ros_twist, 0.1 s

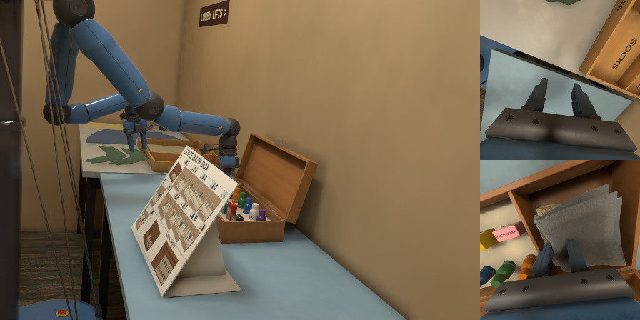R 629 -105 890, 1 0 -100, 12 99 0, 31. L 370 330 936, 20 5 -98, 95 24 21, 48. Base. Camera 66 -1679 1344, 36 91 -20, 93 -34 11

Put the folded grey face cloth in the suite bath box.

right_twist: {linear: {x: 0.000, y: -0.001, z: 0.019}, angular: {x: 0.00, y: 0.00, z: 0.00}}
right_gripper: {position: 0.031}
left_twist: {linear: {x: 0.000, y: 0.000, z: 0.000}, angular: {x: 0.00, y: 0.00, z: 0.00}}
left_gripper: {position: 0.048}
cmd_vel: {linear: {x: 0.000, y: 0.000}, angular: {z: 0.00}}
